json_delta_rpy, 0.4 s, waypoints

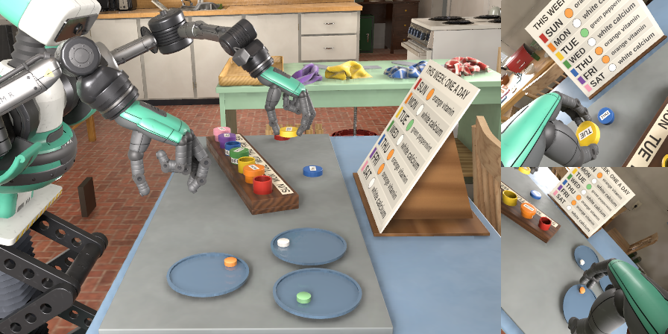R 433 -335 139, 0 0 -100, 97 26 0, 55, tips 15 11 124, 24 82 125, 7 82 125, -10 40 66, -21 39 60. L 622 67 106, 1 0 -100, -100 8 -1, 34, tips 15 -21 124, 24 -69 125, 5 -71 125, -9 -40 58, -21 -40 53. Base. Camera 593 -1100 434, -5 94 -33, 100 4 -3

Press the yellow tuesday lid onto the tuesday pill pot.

{"right": {"position": {"x": 0.1, "y": 0.0, "z": 0.1}, "grip": 0.57, "thumb": {"thumb_x": 0.1, "thumb_y": -0.4, "thumb_z": 0.0}, "index": {"index_x": -0.2, "index_y": 0.6, "index_z": 0.0}, "middle": {"middle_x": -0.5, "middle_y": 0.1, "middle_z": 0.1}, "ring": {"ring_x": 0.0, "ring_y": 0.1, "ring_z": -0.2}, "little": {"little_x": 0.2, "little_y": 0.0, "little_z": 0.1}}, "left": {"position": {"x": -78.0, "y": -56.8, "z": 2.4}, "rotation": {"roll": 0.0, "pitch": 0.4, "yaw": -0.1}, "grip": 0.20, "thumb": {"thumb_x": 2.6, "thumb_y": -30.2, "thumb_z": -9.9}, "index": {"index_x": -2.2, "index_y": 14.5, "index_z": -4.1}, "middle": {"middle_x": -0.1, "middle_y": 14.9, "middle_z": -5.2}, "ring": {"ring_x": -1.0, "ring_y": -1.2, "ring_z": -1.4}, "little": {"little_x": 0.3, "little_y": -0.4, "little_z": -0.5}}, "base": {"forward": 0.1, "left": 0.1, "turn_left": 0.0}}
